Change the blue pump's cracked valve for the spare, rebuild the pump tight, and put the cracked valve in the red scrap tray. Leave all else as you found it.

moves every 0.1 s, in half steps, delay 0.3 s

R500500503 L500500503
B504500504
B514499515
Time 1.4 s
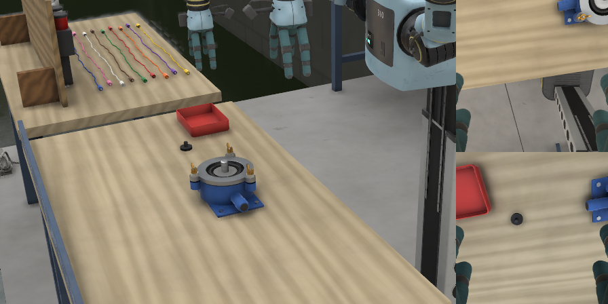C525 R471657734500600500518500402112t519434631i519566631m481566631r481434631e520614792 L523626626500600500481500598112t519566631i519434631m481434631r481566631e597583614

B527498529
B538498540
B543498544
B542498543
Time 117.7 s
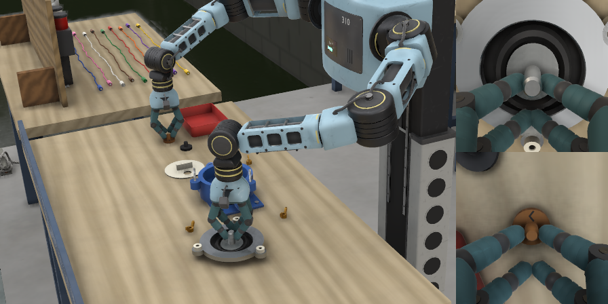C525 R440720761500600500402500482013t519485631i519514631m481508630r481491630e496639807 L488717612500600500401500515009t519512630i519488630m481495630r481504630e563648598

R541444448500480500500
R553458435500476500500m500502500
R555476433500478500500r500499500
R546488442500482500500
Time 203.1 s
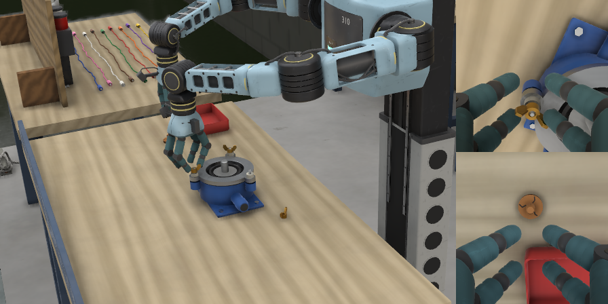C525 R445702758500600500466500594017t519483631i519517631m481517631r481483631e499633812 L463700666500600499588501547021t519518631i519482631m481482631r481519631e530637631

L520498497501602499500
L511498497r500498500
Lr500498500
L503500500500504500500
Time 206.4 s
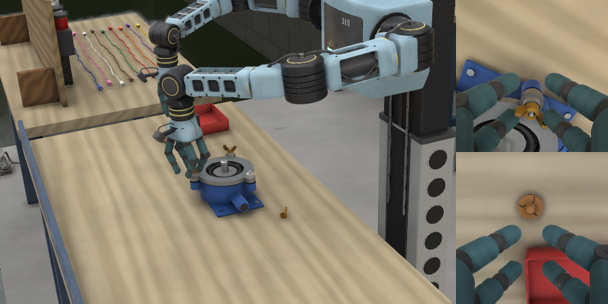C525 R445702758500600500466500594017t519483631i519517631m481517631r481483631e499634812 L461701660502600500442501582021t519518631i519482631m481481631r481518631e531637630

L509500522501654501500
L515498519501654501500m500501500
L520498516500654500500
L523498511500652500500
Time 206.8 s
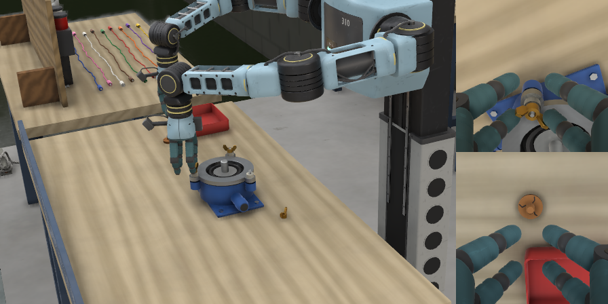C525 R445702758500600500466500594017t519483631i519517631m481517631r481483631e499634812 L461701664501600499528500596021t519518631i519482631m481482631r481518631e530637632

L526500508500652500500m500501500
L526500502500654500500
L524498498501638499500
L511490497501554499500
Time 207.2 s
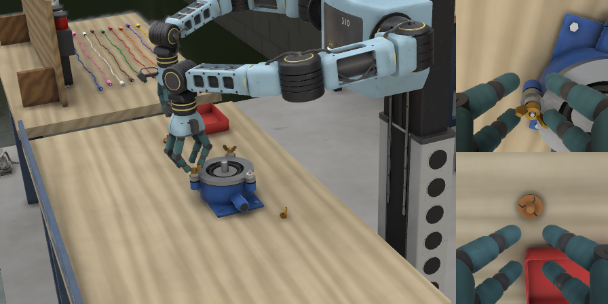C525 R445702758500600500466500594017t519483631i519517631m481517631r481483631e499634812 L463701667500600499592500538021t519518631i519482631m481482631r481518631e531637630

L496484499501458499500m500501500r500499500
L484478499500384500500
L479478496500356500500
L481482491500348500500m500499500
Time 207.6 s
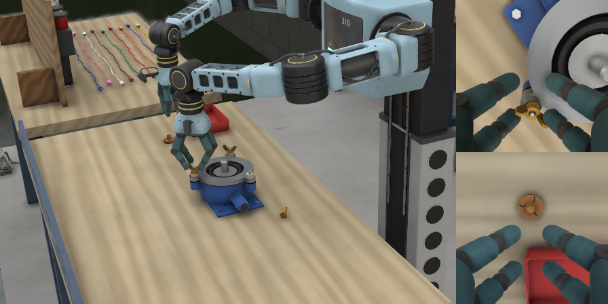C525 R445701758500600500466500594017t519483631i519517631m481517631r481483631e499634812 L466700667500600499598500478021t519518631i519482631m481482631r481519631e531636628

L483488486500348500500
L487494482500346500500
L492496479499346501500
L498498476499346501500
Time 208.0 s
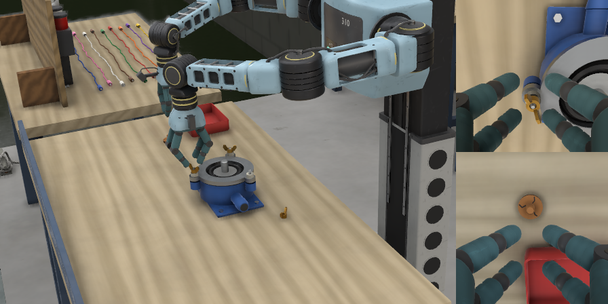C525 R445702758500600500466500594017t519483631i519517631m481517631r481483631e499634812 L462697666501600500583500556021t519518631i519482631m481482631r481518631e530635631

L501498473499348501500
L506500476500348500500
L511500477500346500500e505494486
L518500478500346500500
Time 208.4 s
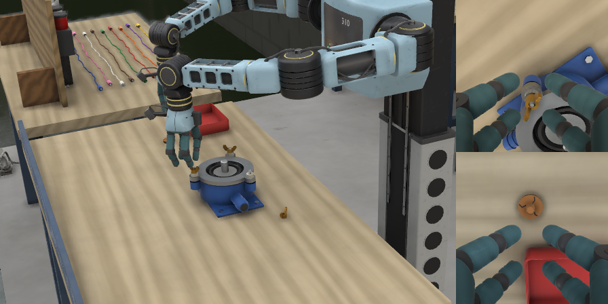C525 R445702758500600500466500594017t519483631i519517631m481517631r481483631e499634812 L460696663501600500519500598021t519518631i519482631m481482631r481518631e530635631

L521500481500346500500
L524506487500346500500
L525514491500354500500
L520520494500396500500
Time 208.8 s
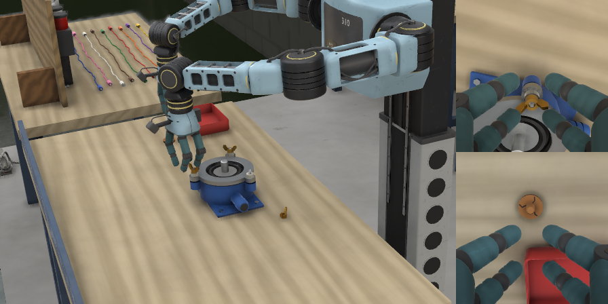C525 R445702758500600500466500594017t519483631i519517631m481517631r481483631e499634812 L462696659500600500427500569021t519518631i519482631m481482631r481518631e532634626

L511522497501452499500
L499516501501532499500
L487508505500594500500
L482502508500634500500
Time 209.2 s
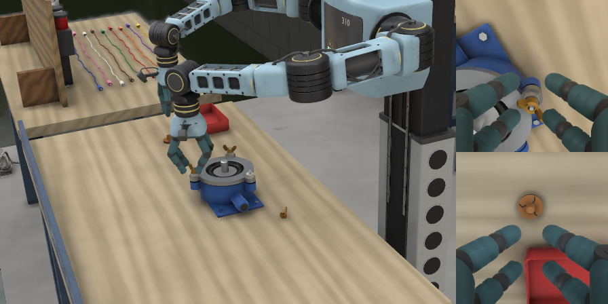C525 R445702758500600500466500594017t519483631i519517631m481517631r481483631e499634812 L465699657500600501400500500021t519518631i519482631m481482631r481518631e534635623

L482500510499648501500
L486500515500652500500m500501500
L489500517501654501500r500501500
L494500521501654501500
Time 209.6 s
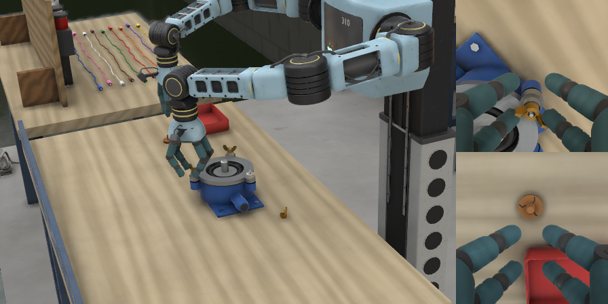C525 R445702758500600500466500594017t519483631i519517631m481517631r481483631e499634812 L463701658501600501413501549021t519518631i519482631m481481631r481518631e532637627

L498500523501654501500
L505500524500654503500
L509500522501654501500
L515498519501654501500
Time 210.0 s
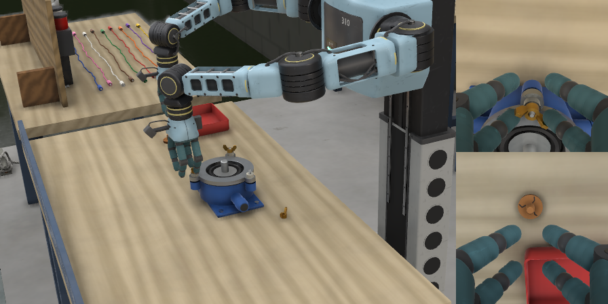C525 R445702758500600500466500594017t519483631i519517631m481517631r481483631e499634812 L460701662501600500483500599021t519518631i519482631m481482631r481518631e530637631

L519498518500654500500r500499500
L522498512500654500500
L526500508500654500500
L527500501500654500500
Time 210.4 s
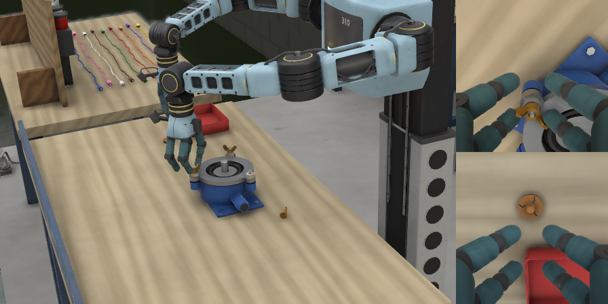C525 R445702758500600500466500594017t519483631i519517631m481517631r481483631e499634812 L461701665501600499558500581021t519518631i519482631m481482631r481519631e530637632

L527500498500644500500
L520500497500604500500m500501499
hold
hold
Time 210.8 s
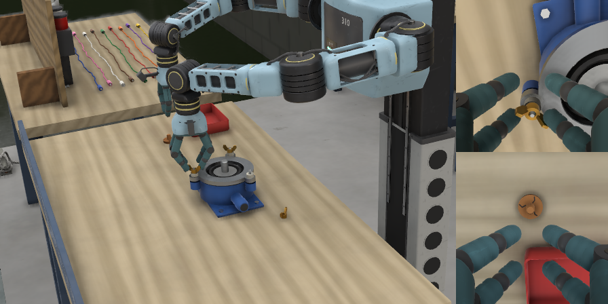C525 R445702758500600500466500594017t519483631i519517631m481517631r481483631e499634812 L465701667499600499600500494021t519518631i519482631m481482631r481519631e532637628

L503498500501504499500r500499500
hold
Lr500498500
Lm500501500
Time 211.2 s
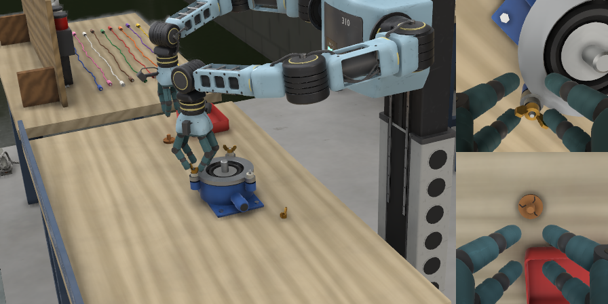C525 R445702758500600500466500594017t519483631i519517631m481517631r481483631e499634812 L467701667499600499592500461021t519518631i519482631m481482631r481518631e532637627

L499494499500472500500
L492486500500426500500r500498499
L483480501500382500500
L480478498500358500500m500500501r500500499
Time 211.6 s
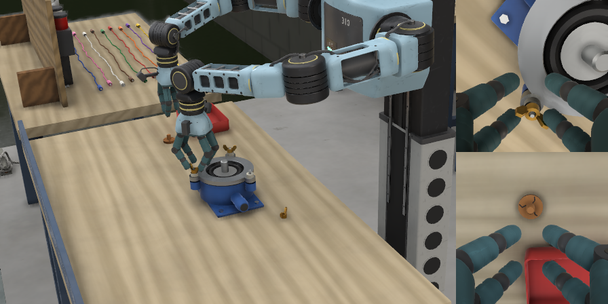C525 R445702758500600500466500594017t519483631i519517631m481517631r481483631e499634812 L467701667500600499592500460021t519518631i519482631m481482631r481518631e532637627

L480480492499348501500m500499500r500501500
L481486488499346501500
L485492483499346501500
L488496481500348500500
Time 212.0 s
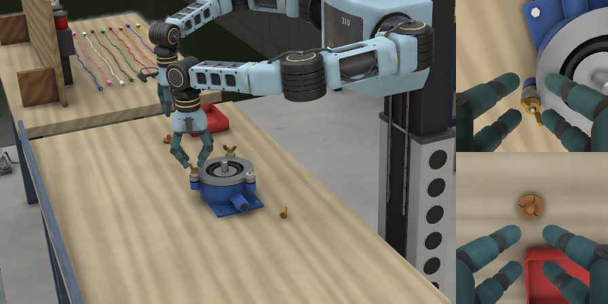C525 R445702758500600500466500594017t519483631i519517631m481517631r481483631e499634812 L464698667501600499599500514021t519518631i519482631m481483631r481517631e531636629

L494498478500348500500
L498498476500348500500
L505498474499346501500
L511498474499346501500e505492483
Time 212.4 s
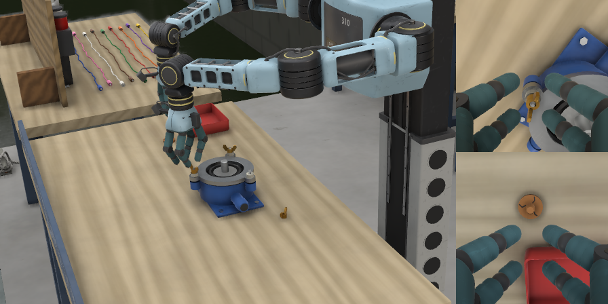C525 R445702758500600500466500594017t519483631i519517631m481517631r481483631e499634812 L461697664501600500541500591021t519518631i519482631m481482631r481517631e530635632

L515498475499346501500
L518500478500346500500
L522504485500346500500
L525512491500346500500
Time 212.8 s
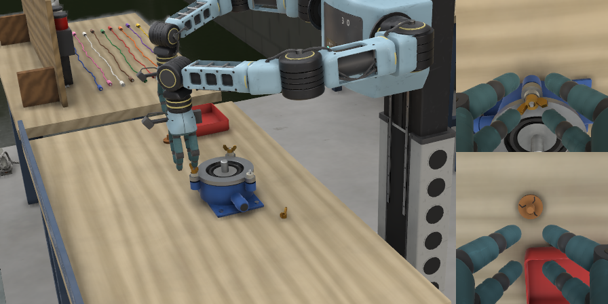C525 R445702758500600500466500594017t519483631i519517631m481517631r481483631e499634812 L461697660501600500454500589021t519518631i519482631m481482631r481517631e531634628

L522518494500374500500
L517522497501422499500
L504520498501490499500
L493512502500558500500
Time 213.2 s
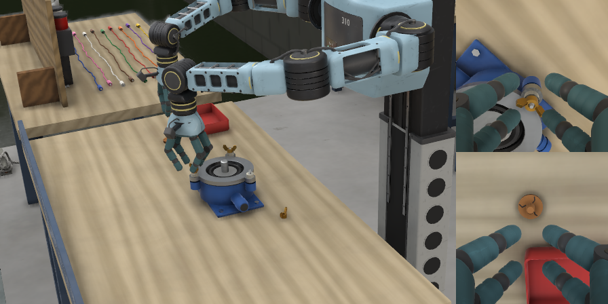C525 R445702758500600500466500594017t519483631i519517631m481517631r481483631e499633812 L464697658500600500405500530021t519518631i519482631m481482631r481517631e533634625

L485504505500608500500
L483500506500632500500
L485498510500640500500
L488498513501642501500
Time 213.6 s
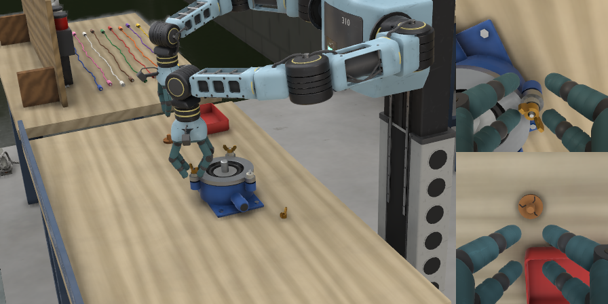C525 R445702758500600500466500594017t519483631i519517631m481517631r481483631e499633812 L464701658500600501401500517021t519518631i519482631m481482631r481517631e533636625

L491500516501642501500
L495500520500642503500
L499500521500642503500m500501501
L505498521501642501500
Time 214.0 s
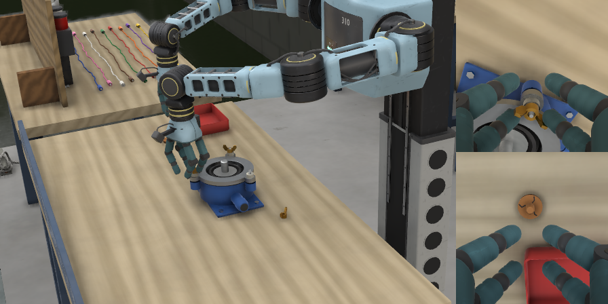C525 R445702758500600500466500594017t519483631i519517631m481517631r481483631e499633812 L461701660501600500445501583021t519518631i519482631m481481631r481518631e531637630

L508500521500642500500
L512500519500642500500m500501500
L517500516500642500500
L520498514501642501500
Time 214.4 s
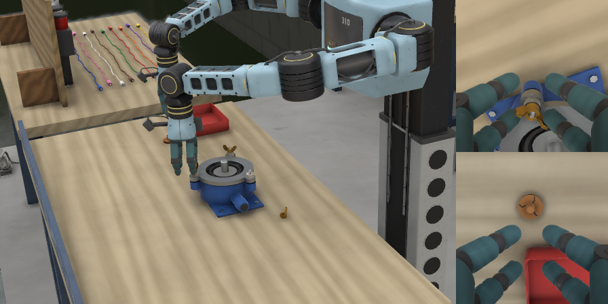C525 R445702758500600500466500594017t519483631i519517631m481517631r481483631e499633812 L460701663501600500514500599021t519518631i519482631m481482631r481518631e530637631

L519500509501618501500
L513500504500574500500m500501499r500499500
hold
hold
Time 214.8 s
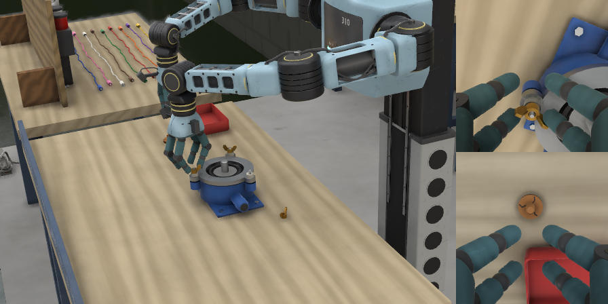C525 R445702758500600500466500594017t519483631i519517631m481517631r481483631e499633812 L463701666500600499588501548021t519518631i519482631m481482632r481518631e530637630

hold
hold
L504484498503500500500
L507470496503496500500
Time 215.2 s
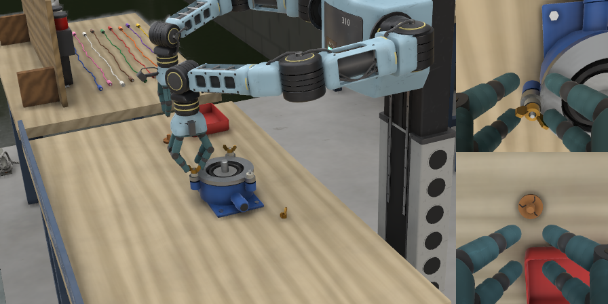C525 R445702758500600500466500594017t519483631i519517631m481517631r481483631e499633812 L464701667500600499596500528021t519518631i519482631m481482631r481519631e530637630

L528460485503470500500
L553462470501440501500r500498500
L585472451501404501500m500499500r500499500
L610484436500380500500
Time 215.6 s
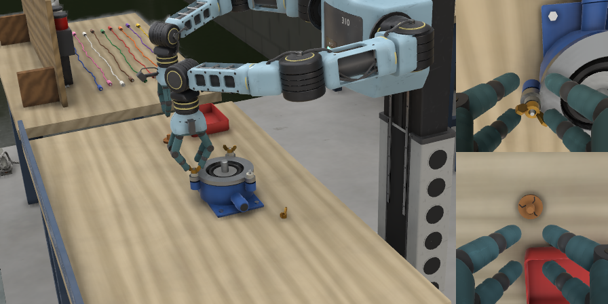C525 R445702758500600500466500594017t519483631i519517631m481517631r481483631e499633812 L464698667500600500596500529021t519518631i519482631m481482631r481519631e531635628

L626494427501364499500r500501500e586488391
L632498424501356499500e599490398
L633500425501354499500e609490407
L633502425500354497500
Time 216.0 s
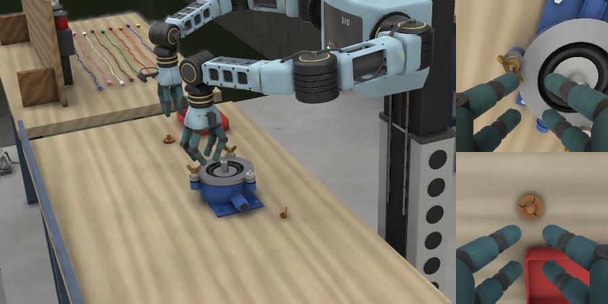C525 R445702758500600500466500594017t519483631i519517631m481517631r481483631e499633812 L478694659499600500567501575021t519518631i519482631m481482631r481517631e542632611

L631510428501356496500
L622522431501360496500
L597548446501372499500
L570570461500386497500
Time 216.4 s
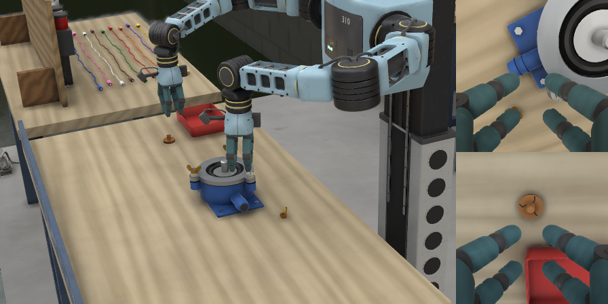C525 R445702758500600500466500594017t519483631i519517631m481517631r481483631e499633812 L499694646498600500489500599021t519518631i519482631m481481631r481518631e562631596

L540578478500408497500
L521572489500428497500m500501500
L510556498500456500500
L506540500500478500500
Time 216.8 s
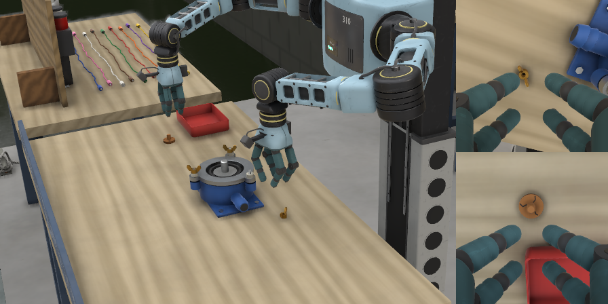C525 R446701758500600500466500594017t519483631i519517631m481517631r481483631e499633812 L515702637499600500425499566021t519518631i519482631m481481631r481518631e575636591

L503522500
L503510500
hold
hold
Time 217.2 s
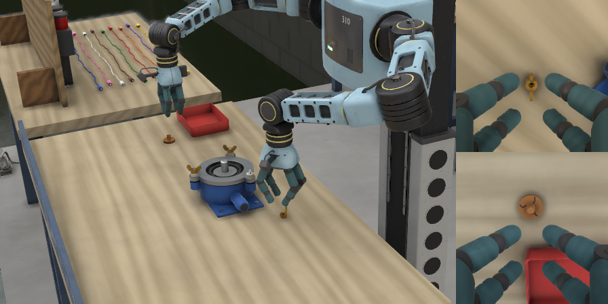C525 R445702758500600500466500594017t519483631i519517631m481517631r481483631e499633812 L516712637500600500411500545021t519518631i519482631m481482631r481518631e576639591

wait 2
L503510500e493496502
L503522500
L501534501
L503540500
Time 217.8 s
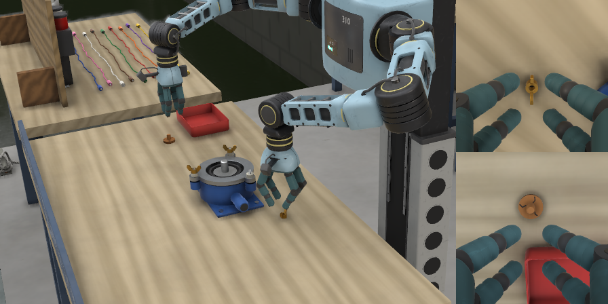C525 R445701758500600500466500594017t519483631i519517631m481517631r481483631e499633812 L516713637500600500411500545021t519518631i519482631m481482631r481518631e575639591

L503536500
L503528500
L501516501
L501508501
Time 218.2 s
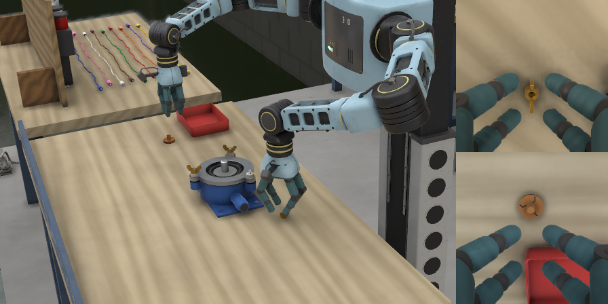C525 R445701758500600500466500594017t519483631i519517631m481517631r481483631e499633812 L516718637500600500411500545021t519518631i519482631m481482631r481518631e574640592

hold
hold
hold
Lt500495500i500505500m500504500r500495500
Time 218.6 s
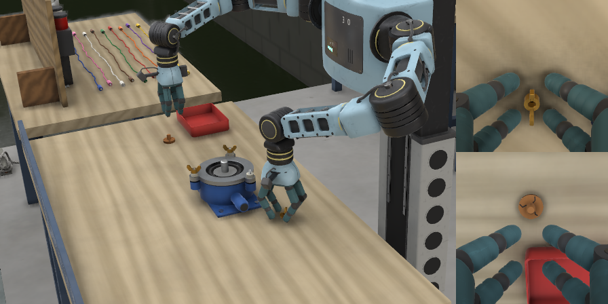C525 R445701758500600500466500594017t519483631i519517631m481517631r481483631e499633812 L516721637500600500411500545021t519518631i519482631m481482631r481518631e573641592

hold
Lt500495500i500506500m500504500r500495500
Lt500495500i500506500m500504500r500495500
Lt500495500i500506500m500504500r500495500
Lt500495500i500506500m500504500r500495500
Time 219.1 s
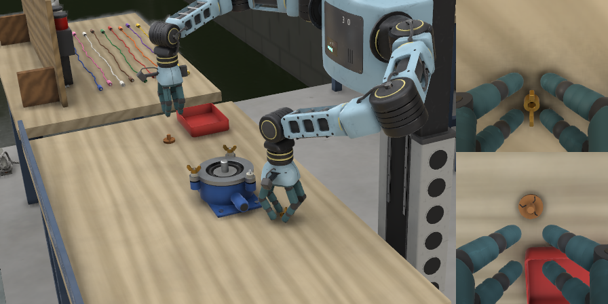C525 R445701758500600500466500594017t519483631i519517631m481517631r481483631e499633812 L516722637500600500411500545011t519514631i519486631m481486631r481514631e573641592

Lt500494500i500506500m500504500r500495500
Lt500495500m500504500r500495500
Lt500498500i500501500m500501500r500499500
Lt500497498i500506497m500505498r500495497
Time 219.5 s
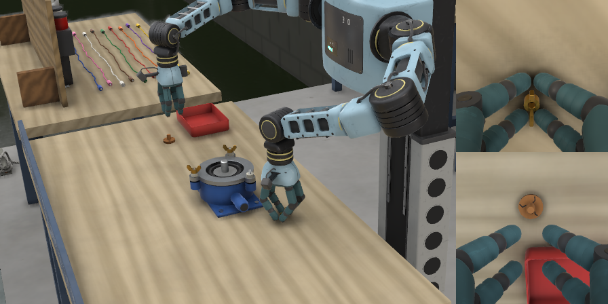C525 R445701758500600500466500594017t519483631i519517631m481517631r481483631e499633812 L516722637500600500411500545000t519508631i519492631m481490631r481509631e573641592

L503492500
L503480500t500495498i500508497m500506498r500493497
L500460500500490500500m500506498
L501442501501472499500
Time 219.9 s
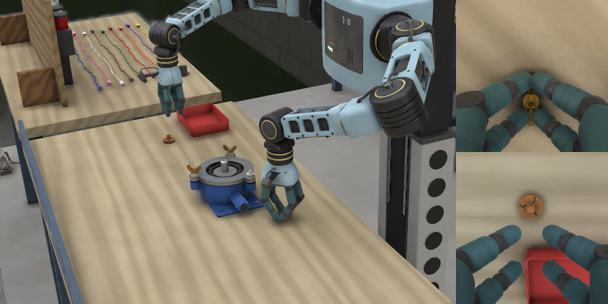C525 R445701758500600500466500594017t519483631i519517631m481517631r481483631e499633812 L516721637500600500411500545000t519506631i519494631m481491631r481508631e574641592

L497422506501450499500
L493402510500430500500
L480394525500416500500t500496498i500506497
L462394544499406499500e447466516
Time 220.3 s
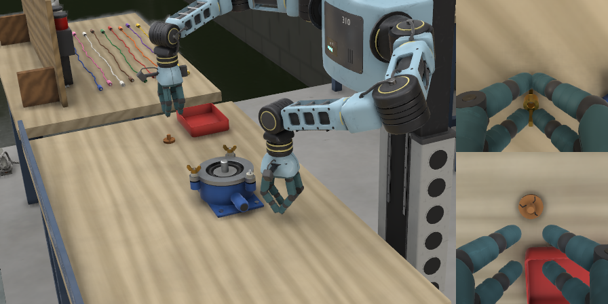C525 R445701758500600500466500594017t519483631i519517631m481517631r481483631e499633812 L516713637500600500405500533000t519506631i519494632m481491631r481507631e575638591

L445416564500406497500t500497498e416470531
L436450577501410499500
L437482576500422500500
L447502565500438500500
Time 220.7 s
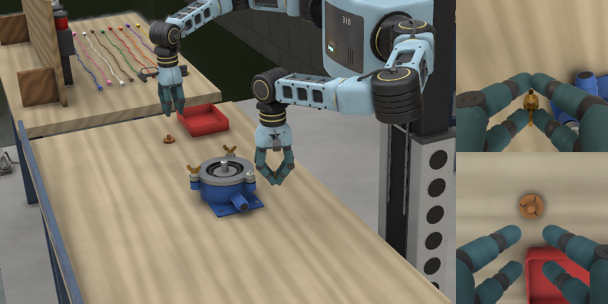C525 R445701758500600500466500594017t519483631i519517631m481517631r481483631e499633812 L512697641500600500401500489000t519506631i519494632m481491631r481507631e572635592

L463514545500456500500i500505498
L482522525501476501500
L496520507t500497499
L503514500
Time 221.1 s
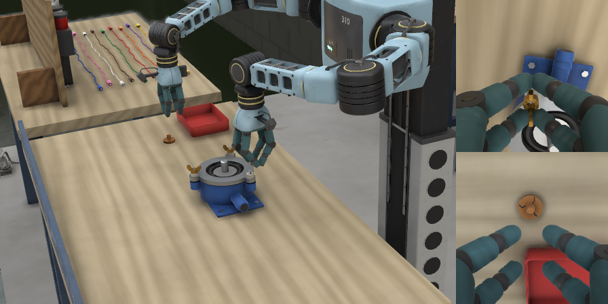C525 R445702758500600500466500594017t519483631i519517631m481517631r481483631e499633812 L501694654501600500416501445000t519506631i519494631m481491631r481507631e555633601

hold
hold
Li500504498
Lt500498499
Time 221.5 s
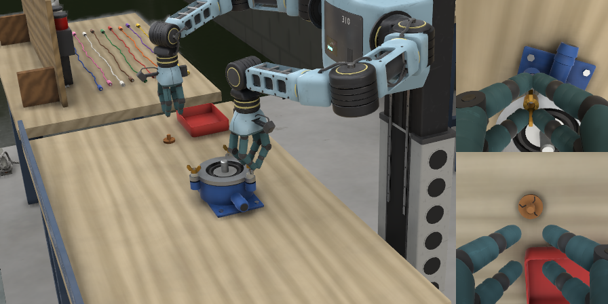C525 R445701758500600500466500594017t519483631i519517631m481517631r481483631e499633812 L500697655501600500419500442000t519507631i519494631m481491631r481507631e553634601

hold
L501500499
L501504499
L501508499i500504498
L504510498
L504512498
L504514498499508501500
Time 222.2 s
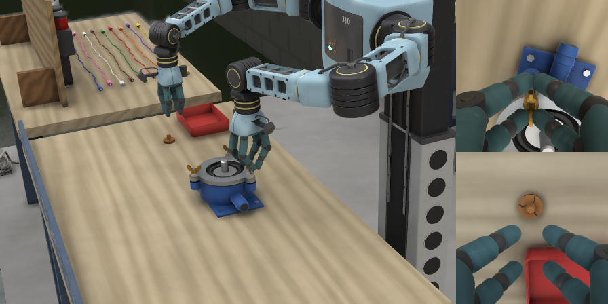C525 R445702758500600500466500594017t519483631i519517631m481517631r481483631e499633812 L500698655500600500419500442000t519507631i519494631m481491631r481507631e554635601

L499512499499548501500
L497506497500596500500
L494502497500632500500
L494500500500648500500e494490503
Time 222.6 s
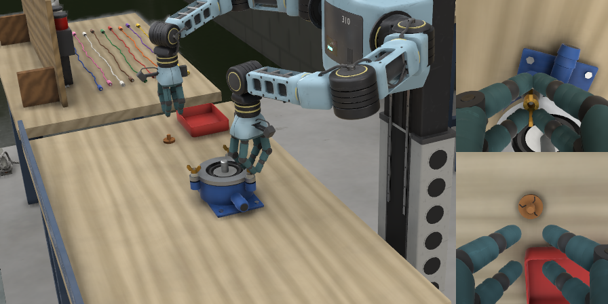C525 R445702758500600500466500594017t519483631i519517631m481517631r481483631e499633812 L500700655500600500417500444000t519507631i519494631m481491631r481507631e554635601

L496500502501652501500
L496500502501652501500
L496500504500652500500
L497498506500652500500i500503498
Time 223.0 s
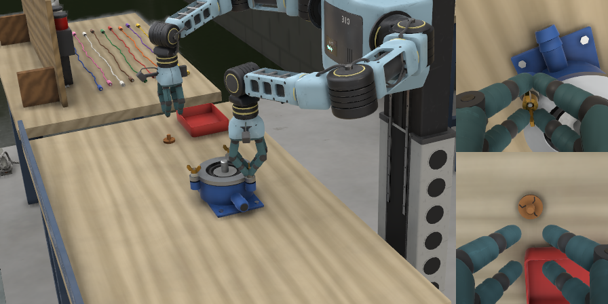C525 R445702758500600500466500594017t519483631i519517631m481517631r481483631e499633812 L498700655500600500403500525000t519507631i519494631m481492631r481508631e553635602

L499498507500652500500
L500500506501652501500
L503500506501652501500
L504500507501654501500e493490504
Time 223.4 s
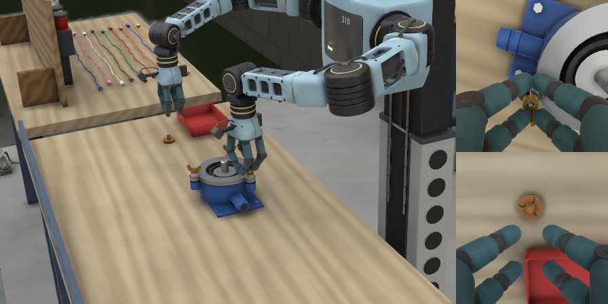C525 R445702758500600500467500594017t519483631i519517631m481517631r481483631e499633812 L497700656501600500448500585000t519507631i519494631m481492631r481508631e551635603

L506498505500654500500
L507498504500652500500
L509498503500652500500
L510500501501652501500
